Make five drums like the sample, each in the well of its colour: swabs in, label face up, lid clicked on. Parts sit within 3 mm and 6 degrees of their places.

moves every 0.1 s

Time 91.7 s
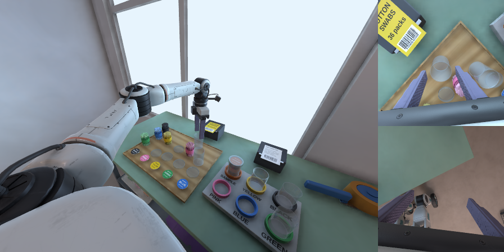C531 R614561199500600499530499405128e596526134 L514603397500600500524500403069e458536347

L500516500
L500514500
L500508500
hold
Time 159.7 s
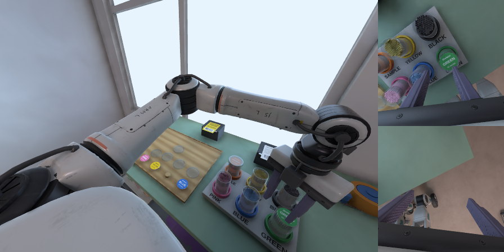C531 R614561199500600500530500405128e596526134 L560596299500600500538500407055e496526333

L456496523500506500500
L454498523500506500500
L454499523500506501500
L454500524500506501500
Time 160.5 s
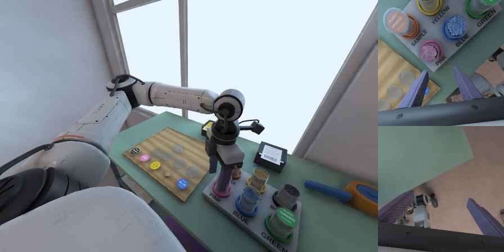C531 R614561199500600500530500405128e596526134 L520594319501600500521500402060e452529346

L454502523500505501500
L455504523500505501500
L456510522500506501500
L459518521500506501500
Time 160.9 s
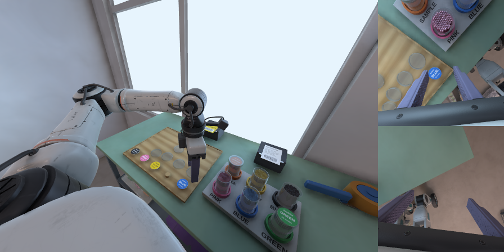C531 R614561199500600500530500405128e596526134 L501598329501600500512500401060e429535342

L468529517500505501500
L478538512500505501500
L488536506501505500500
L496528501501503500500
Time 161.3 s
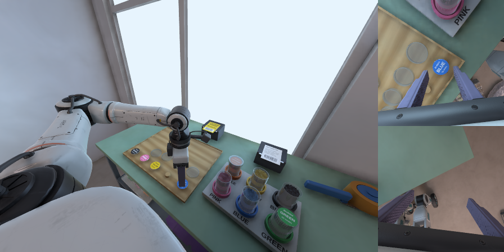C531 R614561199500600500530500405128e596526134 L492612333500600500505500400060e417541337

L500516500
hold
L501500500500500500500
hold
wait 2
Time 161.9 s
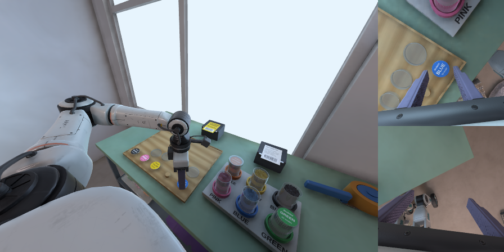C531 R614561199500600499530499405128e596526134 L493615333500600500505500400060e418542338

L500507500
L501515501
L501517501e503500501
L500514500e502500501
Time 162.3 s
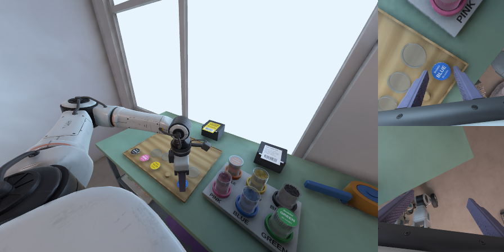C531 R614561199500600499530499405128e596526134 L493620333500600500505500400060e419542338

L499509499e501501500
L500503500
hold
hold
L500500500500501500483
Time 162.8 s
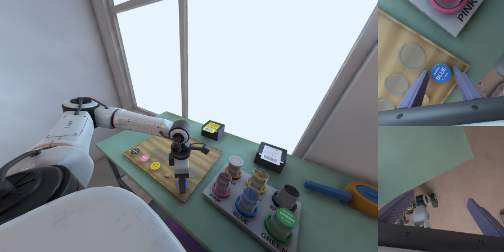C531 R614561199500600499530499405128e596526134 L493623333500600500505500400060e419543338

hold
hold
hold
hold
hold
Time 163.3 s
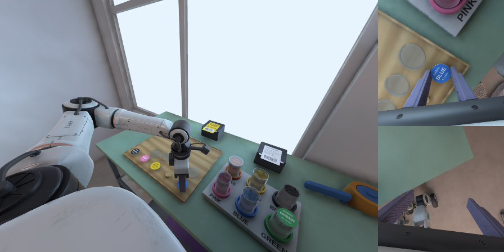C531 R614561199500600499530499405128e596526134 L493623333500600500504500400046e419543338

L500487500
L502473499
L507462497
L513457495499501500500
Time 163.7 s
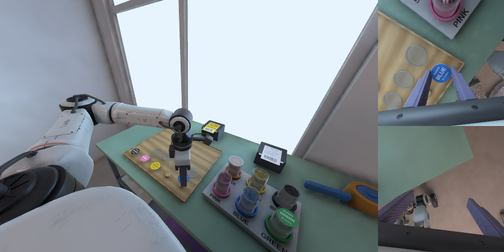C531 R614561199500600499530499405128e596526134 L495610332501600500504500400046e419541338

L523459491e525482510
L533466488500502501500e537479514
L540475485e546484515
L544484482500502500500e550486512
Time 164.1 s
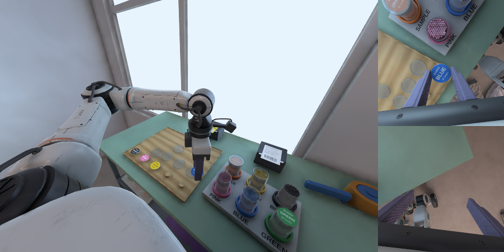C531 R614561199500600499530499405128e596526134 L510596327499600500501500400046e434533344

L546492481e551487508
L547496482500502499500e551490504
L548499481e552492500
L548501481500502499500
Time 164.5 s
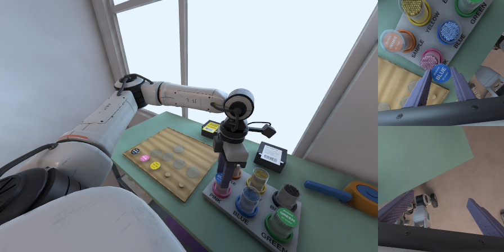C531 R614561199500600499530499405128e596526134 L530595318499600500499500400046e458528346

L547501481500502499500
L545501482
L537502485500501499500
L528502490
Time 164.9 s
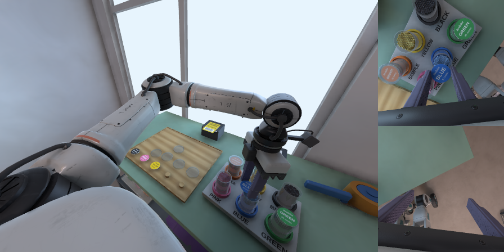C531 R614561199500600499530499405128e596526134 L548595311499600500496500400046e478527342

L515502495500501499500
hold
hold
hold
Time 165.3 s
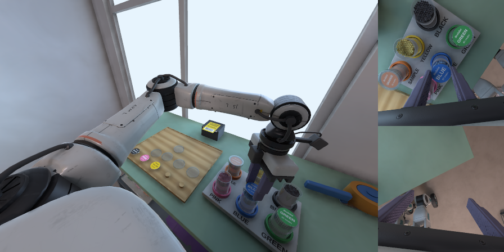C531 R614561199500600499530499405128e596526134 L550596310500600500496500400046e482528340

hold
hold
L500505500
L500509500
L500511500
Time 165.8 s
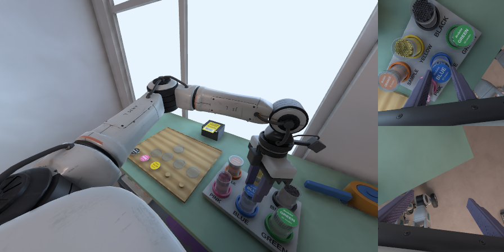C531 R614561199500600499530499405128e596526134 L550598310500600500496500400046e482529341

L500509500500501500510
L500505500500501500509
L500502500
hold
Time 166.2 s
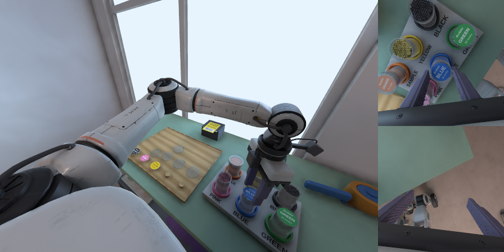C531 R614561199500600499530499405128e596526134 L550600310500600500495500400055e482530341

hold
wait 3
L491492505500499499505
L481485511500498499500
L468486519500498500500
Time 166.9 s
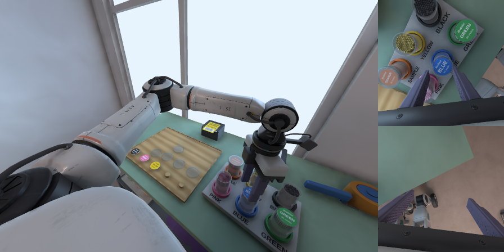C531 R614561199500600500530500405128e596526134 L546597312501600500497500400058e477529342

L457492525500498501500e453497510
L452497527500497500500e445500508
L452498527500497500500
L452499527500497501500
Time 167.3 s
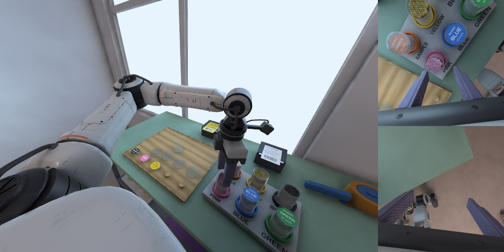C531 R614561199500600500530500405128e596526134 L527595324502600500501500400060e454529346

L452500527500497501500
L452500528500497501500
L452500528500497501500
L452500527500497501500
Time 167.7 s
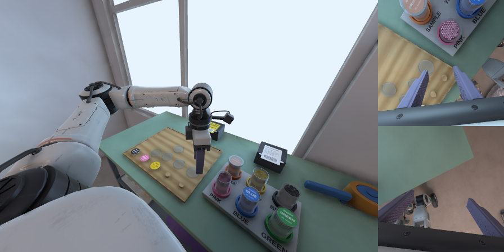C531 R614561199500600500530500405128e596526134 L506595336501600500505500400060e430534343

L452500527500497501500
L452500528500497501500
L452501528500497501500
L452501527501497501500
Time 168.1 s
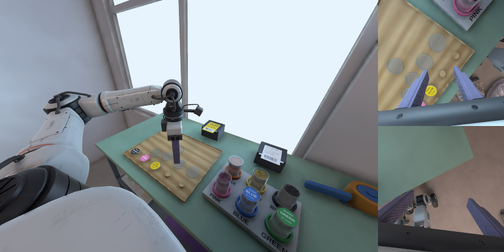C531 R614561199500600500530500405128e596526134 L485595348501600499510499400060e411540334

L452500527501496501500
L452500528500496501500
L452500527500497501500
L452500527500497501500e483510481
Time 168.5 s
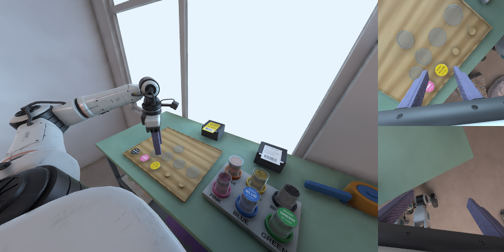C531 R614561199500600500530500405128e596526134 L463595360501600500515500401060e399544324

L452500527500497500500e486510484
L453502528501497500500e488507486
L453504527501497501500e491506488
L453509527501497501500
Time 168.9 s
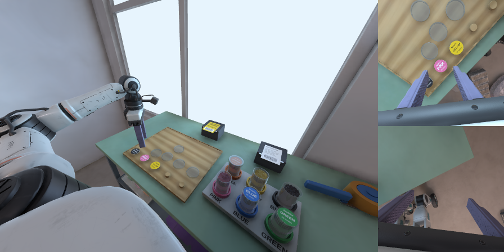C531 R614561199500600500530500405128e596526134 L443596372501600500519499402060e394547318

L456516526500497501500
L461528522500497501500
L470536518501497501500
L483537511501497501500
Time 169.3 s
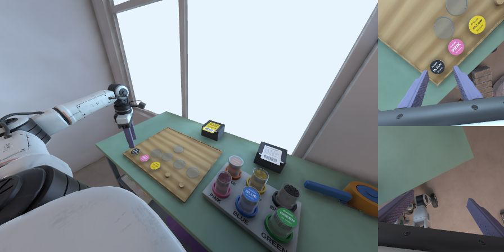C531 R614561199500600500530500405128e596526134 L426607382501600499524499403060e392548316

L494532504e499503498
L499518501
hold
hold
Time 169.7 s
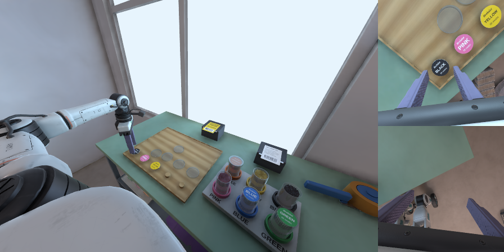C531 R614561199500600500530499405128e596526134 L424616383500600500525500403060e392549315

hold
L503508501
L504515502
L503516501
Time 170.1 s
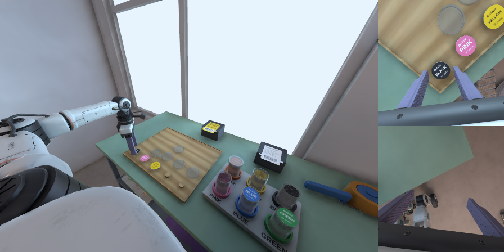C531 R614561199500600499530499405128e596526134 L425620384500600500525500403060e392548316

L502513501501500500500
L501508500
L500503500
hold
hold
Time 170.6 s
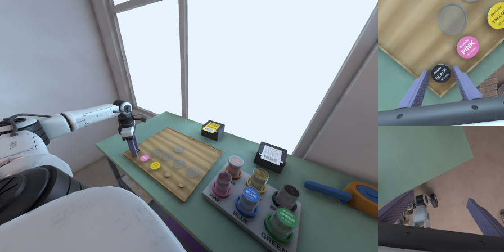C531 R614561199500600499530499405128e596526134 L425623384500600501525501403060e393548316

L500500500500500500483
hold
hold
hold
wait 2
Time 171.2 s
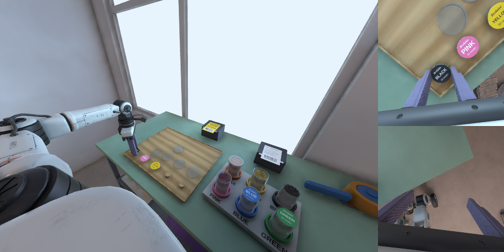C531 R614561199500600499530499405128e596526134 L425623384500600501525501403046e393548316

L501486500499500500496
L502471499
L508459496
L515454493e503501504
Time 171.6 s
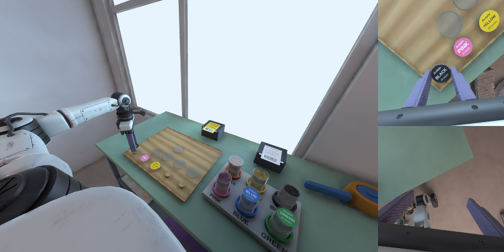C531 R614561199500600499530499405128e596526134 L427612383500600500525500403046e392547316

L527458489
L537466485
L543477481499501500500
L547486479
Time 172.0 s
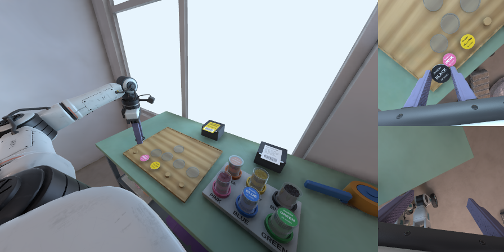C531 R614561199500600499530499405128e596526134 L441596377500600500525500403046e395546320

L550494479500501500500
L550498479
L550500479499501499500
L550500479
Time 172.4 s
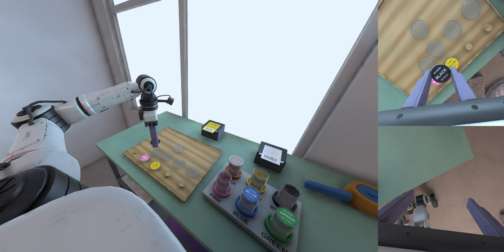C531 R614561199500600499530499405128e596526134 L463595367499600500523500403046e402543327

L551500478500501499500
L551500478
L550500479e531488520
L550500479499501499500e534485519
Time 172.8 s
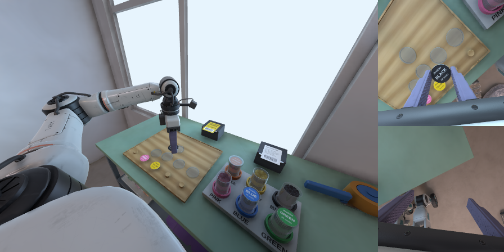C531 R614561199500600499530499405128e596526134 L485595358500600500523500403046e414539336

L550500479
L550500479
L550500479500501499500
L550500479
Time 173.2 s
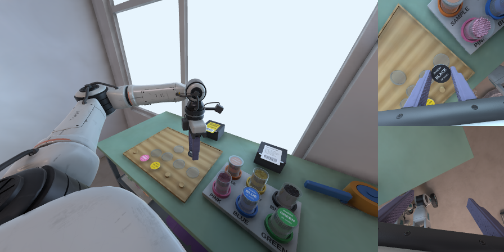C531 R614561199500600499530499405128e596526134 L507595348500600500521500402046e433534343

L550499479
L550500478500501500500e549491506
L550500478e550490502
L550500479500501499500
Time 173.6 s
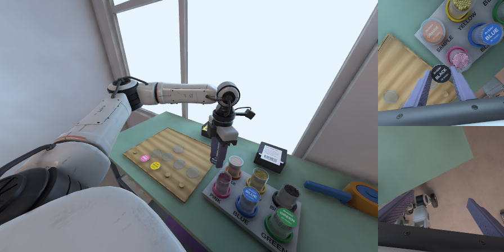C531 R614561199500600499530499405128e596526134 L529595338499600500520500402046e455530346

L550500479
L550500479500501499500
L550500479
L550500478
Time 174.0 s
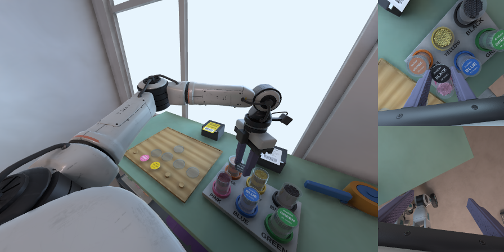C531 R614561199500600499530499405128e596526134 L551595329499600499519500402046e477529342

L550500478500501499500
L550499479
L550500479
L548501480501501499500
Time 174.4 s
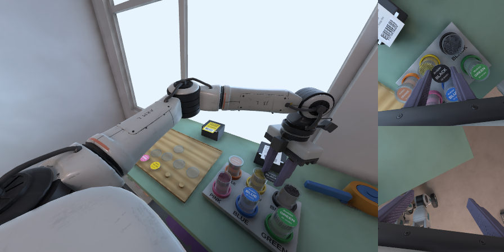C531 R614561199500600499530499405128e596526134 L573595319499600499518499402046e499529331

L540502484
L530503488
L516502495
L505501499
